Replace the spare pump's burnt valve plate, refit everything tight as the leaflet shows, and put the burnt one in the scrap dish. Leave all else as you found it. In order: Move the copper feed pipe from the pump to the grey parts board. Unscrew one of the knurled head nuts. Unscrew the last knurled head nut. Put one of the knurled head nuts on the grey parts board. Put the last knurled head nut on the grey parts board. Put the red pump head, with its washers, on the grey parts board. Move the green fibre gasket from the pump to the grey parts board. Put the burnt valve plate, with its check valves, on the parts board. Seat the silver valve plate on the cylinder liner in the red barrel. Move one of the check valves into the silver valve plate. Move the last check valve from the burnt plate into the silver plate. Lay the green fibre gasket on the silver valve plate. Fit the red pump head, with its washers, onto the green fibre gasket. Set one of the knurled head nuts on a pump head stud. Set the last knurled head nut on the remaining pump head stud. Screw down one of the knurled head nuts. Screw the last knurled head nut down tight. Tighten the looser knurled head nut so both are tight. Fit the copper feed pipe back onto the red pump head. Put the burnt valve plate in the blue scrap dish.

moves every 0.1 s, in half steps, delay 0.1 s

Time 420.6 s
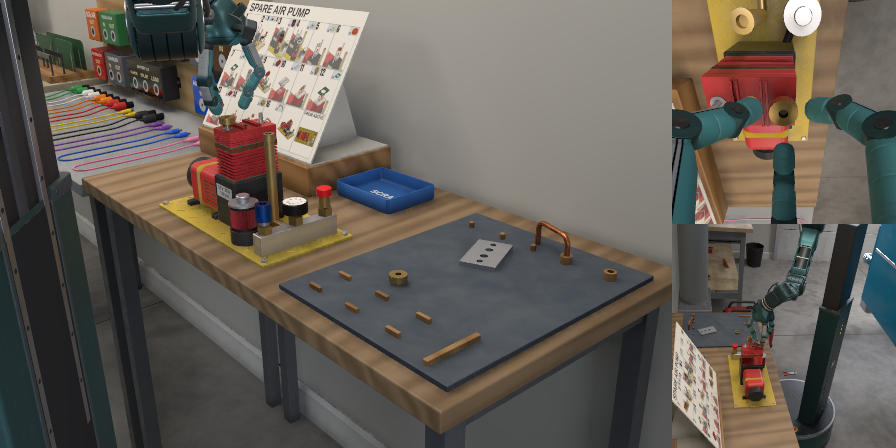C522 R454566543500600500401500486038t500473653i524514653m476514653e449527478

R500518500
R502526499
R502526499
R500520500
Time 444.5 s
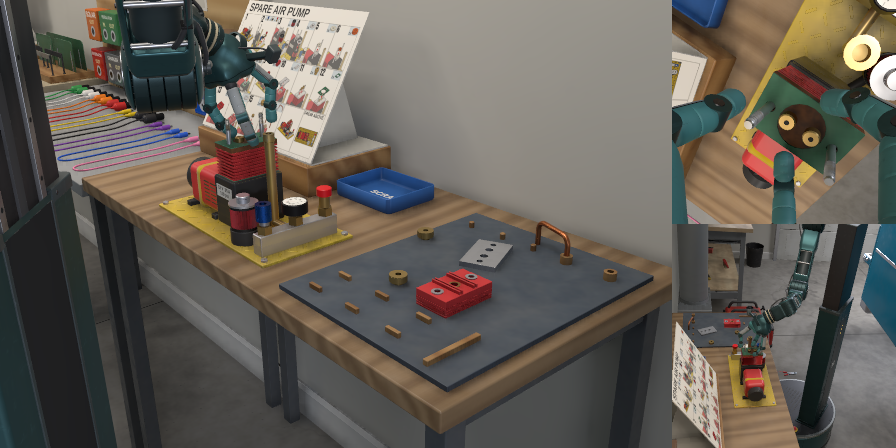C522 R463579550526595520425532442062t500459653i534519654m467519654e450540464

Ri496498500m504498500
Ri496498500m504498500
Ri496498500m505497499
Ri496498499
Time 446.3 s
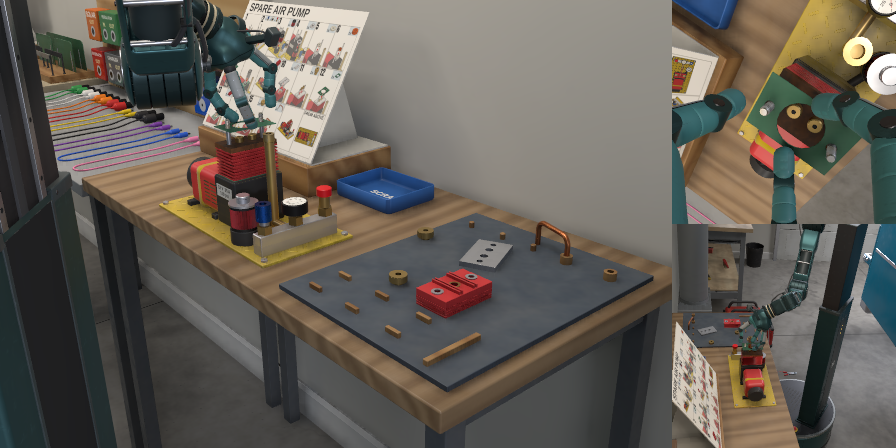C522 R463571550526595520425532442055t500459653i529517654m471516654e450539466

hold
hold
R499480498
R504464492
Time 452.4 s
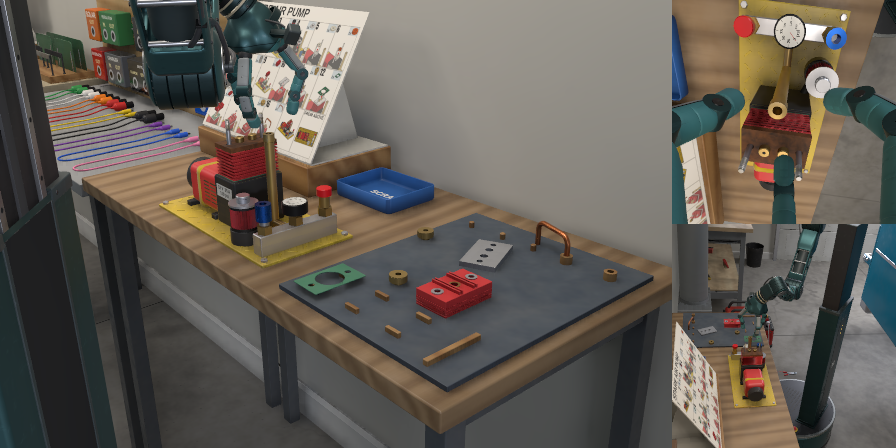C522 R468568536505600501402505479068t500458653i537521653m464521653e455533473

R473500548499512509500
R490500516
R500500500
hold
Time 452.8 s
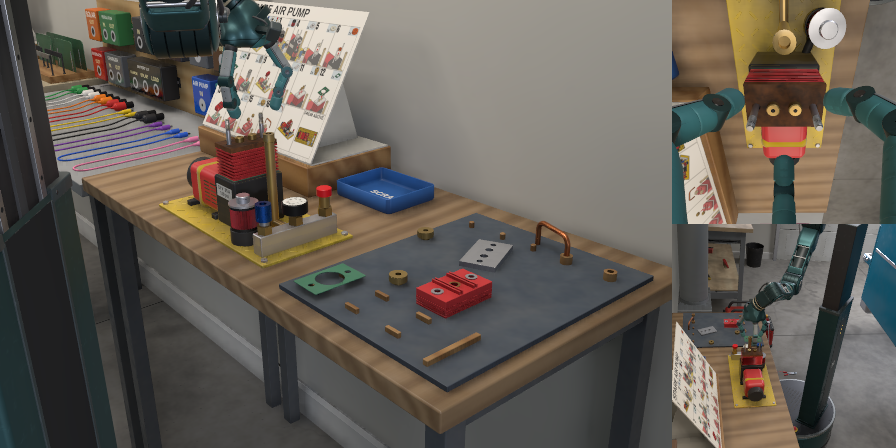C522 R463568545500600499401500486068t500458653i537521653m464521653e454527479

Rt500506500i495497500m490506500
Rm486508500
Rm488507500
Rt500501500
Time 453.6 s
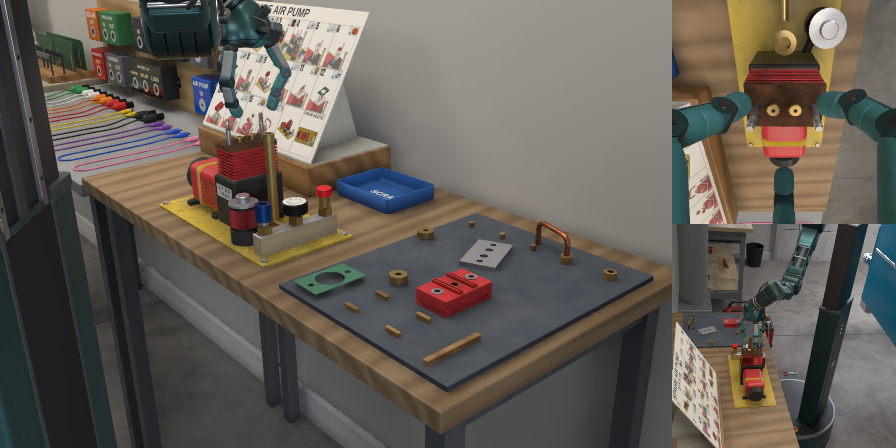C522 R463568545500600500401500486071t500463653i532518653m450529653e454527479

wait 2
R501522497
R501542497
R501542497
R500530500
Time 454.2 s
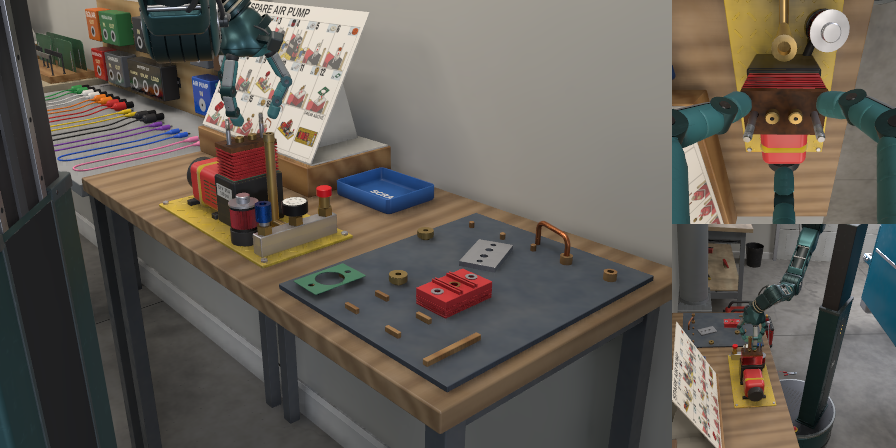C522 R463574544500600500401500486071t500463653i532518653m450529653e454529478

R500524500
R500520500
R500518500
R500520500
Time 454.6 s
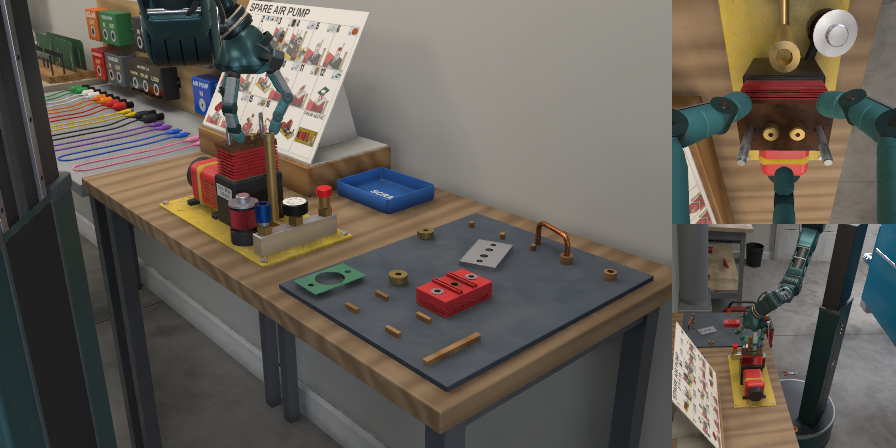C522 R463579545500600500401500486071t500463653i532518653m450529653e454529477

R500518500
R500516500
R498512501
R497506503
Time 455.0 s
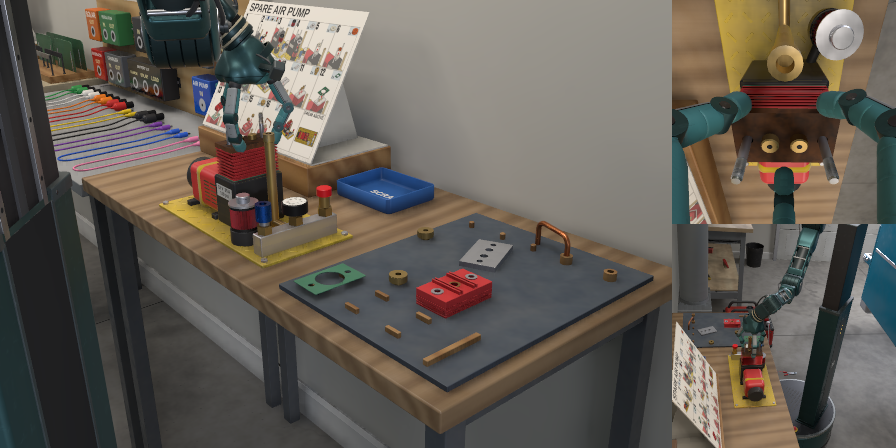C522 R463583545500600500401500486071t500463653i532518653m450529653e454529477

hold
hold
hold
Rt500500499i500500499m512493499
Rt500501499m512493500
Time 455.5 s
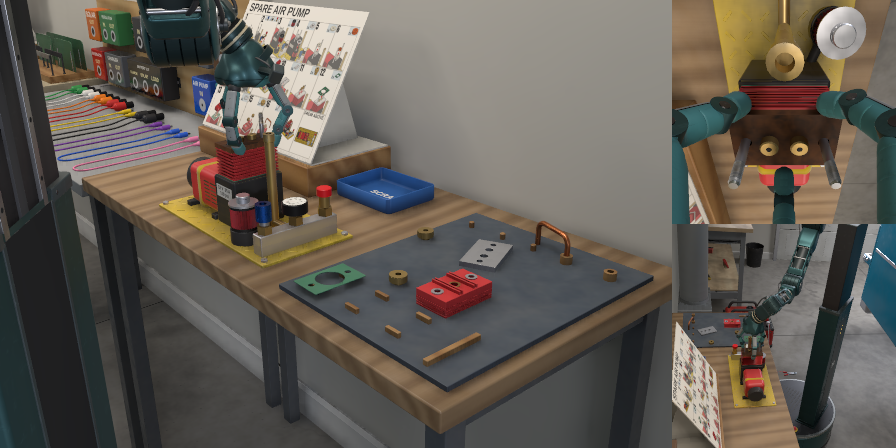C522 R463583545500600500401500486071t500463653i532518653m450529653e454529477

Rm511494500
Rm510494500
Ri499499500m511494499
Rt500502501i498499500
hold
Ri497498501
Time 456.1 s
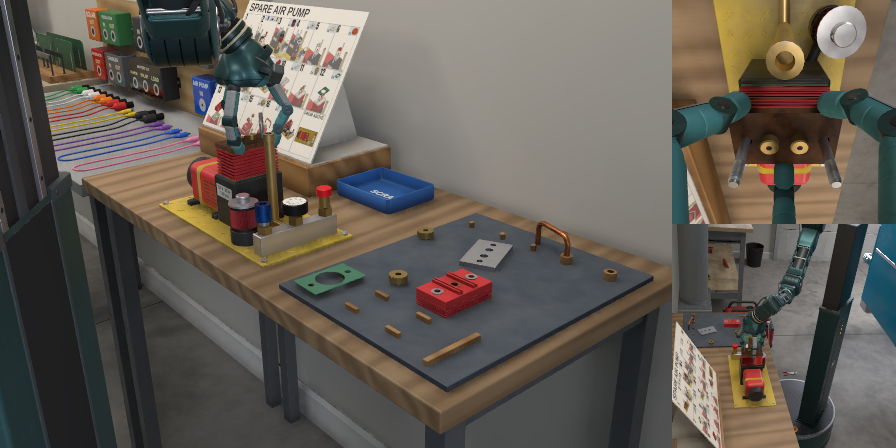C522 R463583545500600500401500486065t500463653i532519653m458524653e454529477

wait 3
R500498500
R500494500
R500490500
R500488500
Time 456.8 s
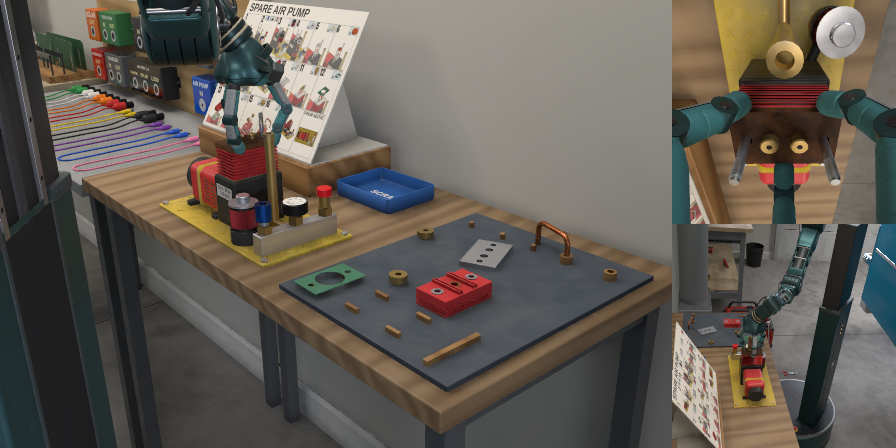C522 R463582545500600500401500486065t500463653i532519654m458524653e454529477

R499484498
R499478498
R500472500
R500470500
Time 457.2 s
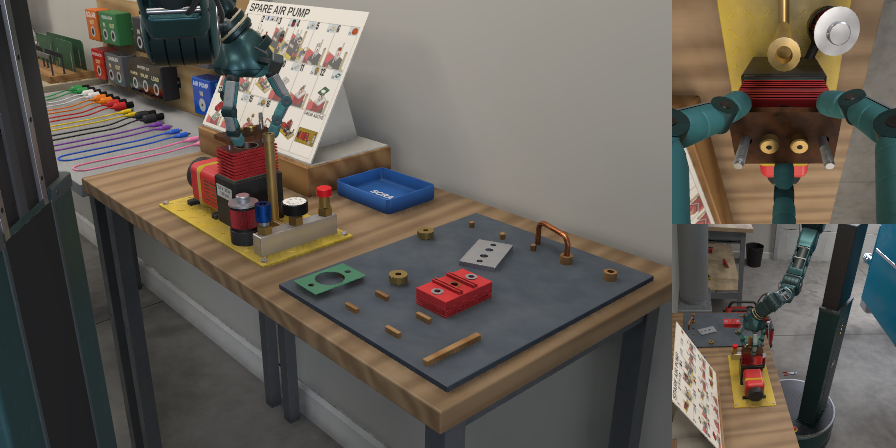C522 R463578545500600500401500486065t500463653i532519654m458524653e454529478

R500472500
R500474500
R500482500
hold
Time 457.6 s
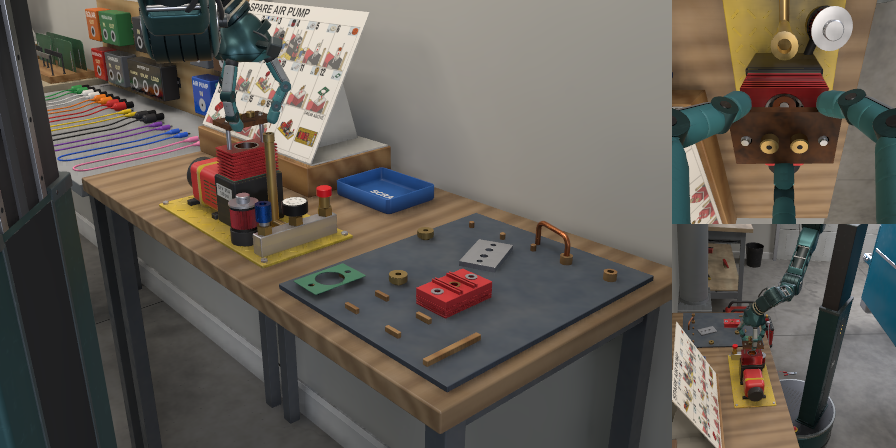C522 R463572545500600500401500486065t500463653i532519654m458524653e454528478

hold
hold
R500480500
R505462496
R529466478
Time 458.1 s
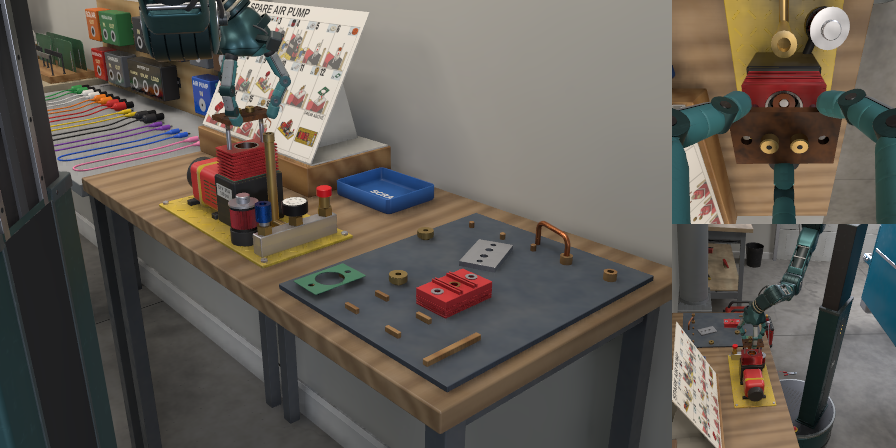C522 R463570545500600500401500486065t500463653i532519654m458524653e454527479

R558484457
R576496442
R583502438499502498500
R585510436
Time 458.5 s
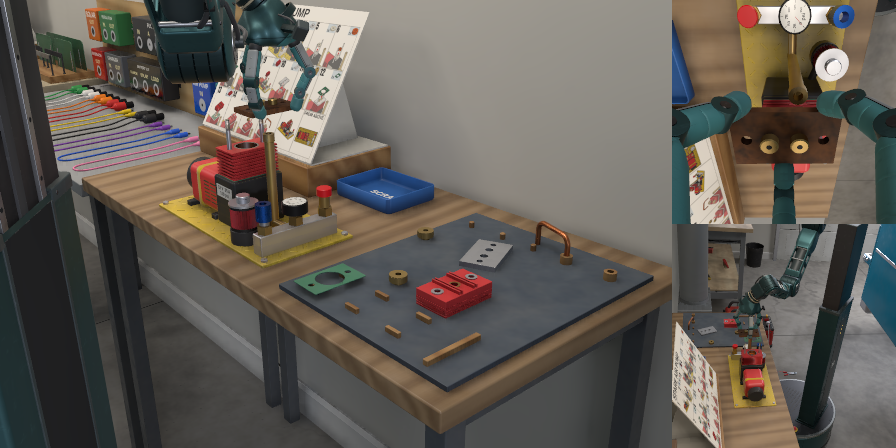C522 R478567534500600500401500486065t500463653i532519654m458524653e461536471

R581520439
R576538442
R571556446
R563570453
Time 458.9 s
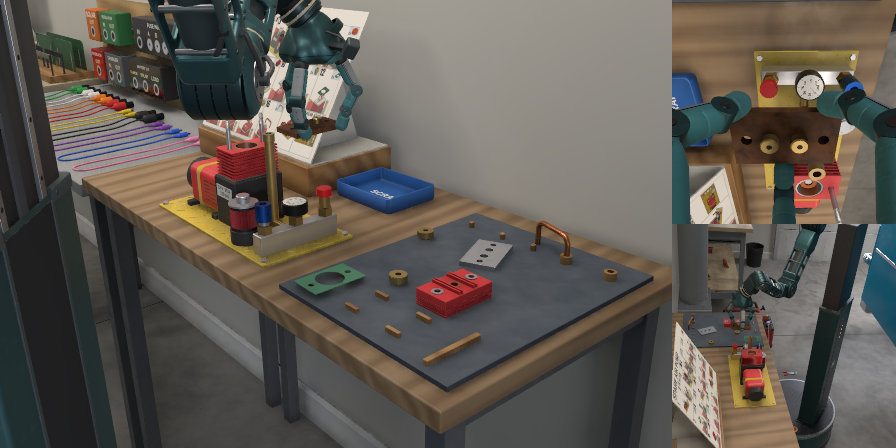C522 R495575521500600500401500487065t500463653i532519654m458524653e469544459

R558578457
R554582458
R553582460
R554582460
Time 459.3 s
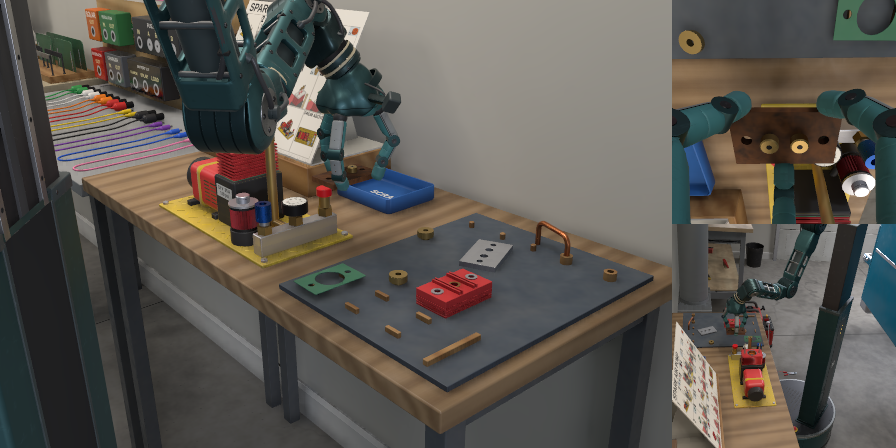C522 R507593511500600500401500487065t500463653i532519654m458524653e472550447

R553582460
R549578464501502497500
R544570467
R527548479
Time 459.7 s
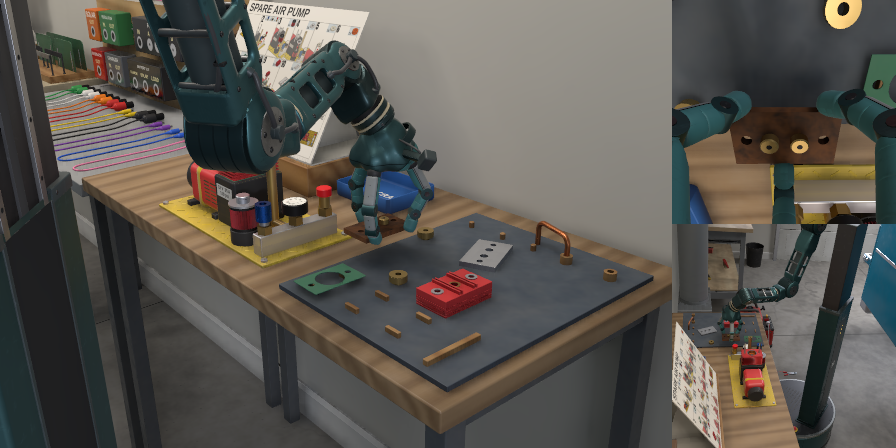C522 R518610503501600500401500488065t500463653i532519654m458524653e474552441

R508522493
R502510499
R500508500
R500508500
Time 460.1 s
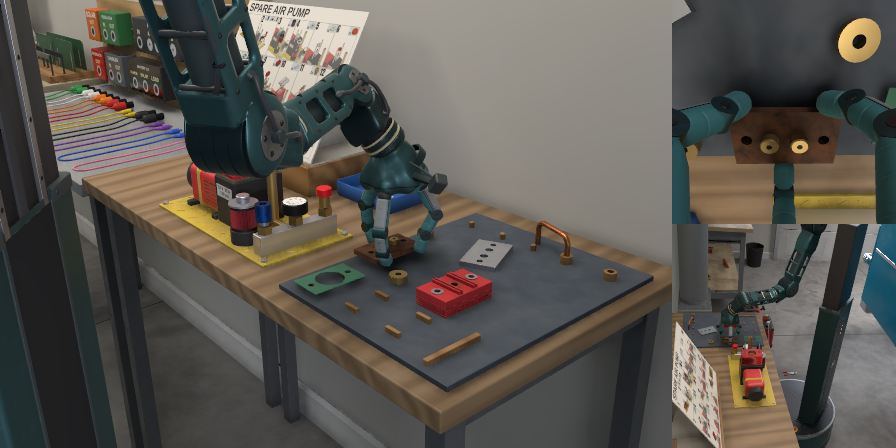C522 R519614502501600500401501488065t500463653i532519654m458524653e474552440

R500510500
hold
hold
Rt500489499i506504500m491505500
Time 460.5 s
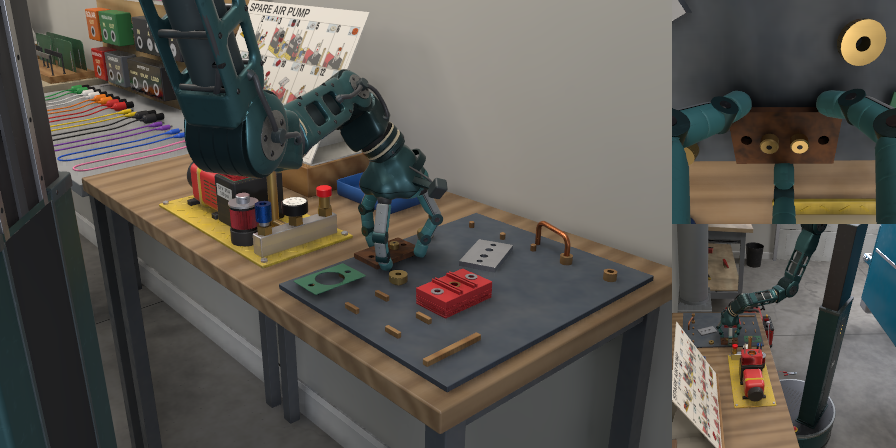C522 R519615502501600500401501488065t500463653i532519654m458524653e474552440

Rt500487499i509505500m488507500
Rt500487499i509505500m488507499
Rt500495500i510506500
Rt500501501i506504500m500500499
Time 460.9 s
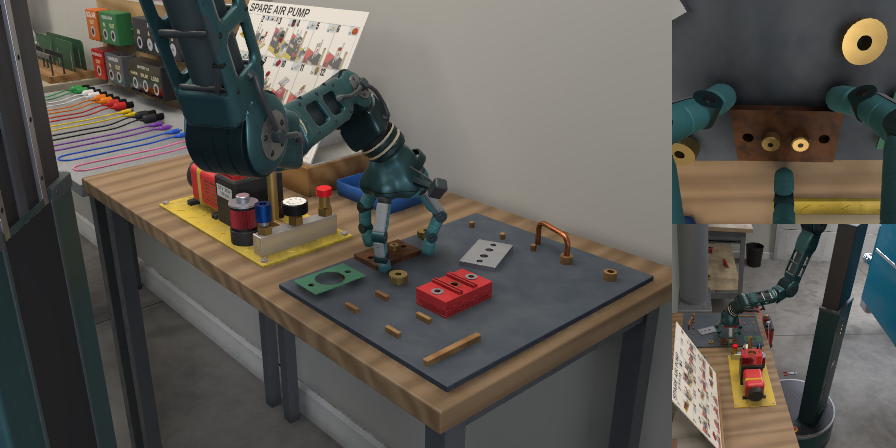C522 R519615502501600500401501488090t500449652i541524654m447531653e474552440

Rt500504500i502501500m503498500
Rt500503500i495497500
Rt500502500i493496500
Ri490494500
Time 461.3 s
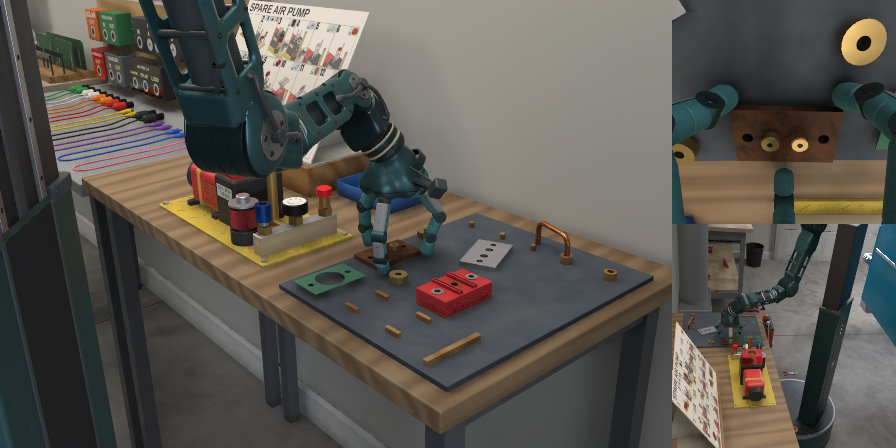C522 R519615502501600500401501488085t500453653i540523654m449529653e474552440

Ri491495500
Ri491495499
hold
R500498500t500501500i507504499m502499500
